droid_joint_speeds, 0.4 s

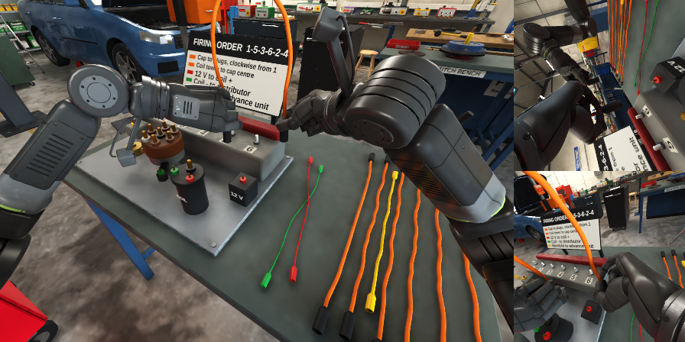R joints 84 28 -44 118 42 -94 110, 556 -45 243, 37 69 -62, 88 -47 -1, 0, tips 18 41 106, 20 59 106, 7 45 63, -10 43 56, -22 42 51. L joints 82 36 -42 99 94 -59 -87, 592 56 233, 80 -41 -44, 45 89 -1, 0, tips 18 -37 106, 19 -53 108, 7 -45 62, -10 -43 56, -22 -42 51. Torso joints 174. Base. Head 0 30. Camera 174 0 444, 76 0 -65, 0 -100 0

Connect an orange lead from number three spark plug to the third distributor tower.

[0.00, 0.00, 0.00, 0.00, 0.00, 0.00, 0.00, 1.00, 0.000, 0.000, 0.000, 0.000, 0.000, 0.000, 0.000, 0.000, 0.000, 0.000, 0.000, 0.000, 0.000, 0.000, 0.000, 0.00, 0.00, 0.00, 0.00, 0.00, 0.00, 0.00, 1.00, 0.000, 0.000, 0.000, 0.000, 0.000, 0.000, 0.000, 0.000, 0.000, 0.000, 0.000, 0.000, 0.000, 0.000, 0.000, 0.000, 0.001, 0.046, -0.053, 0.00, 0.00]
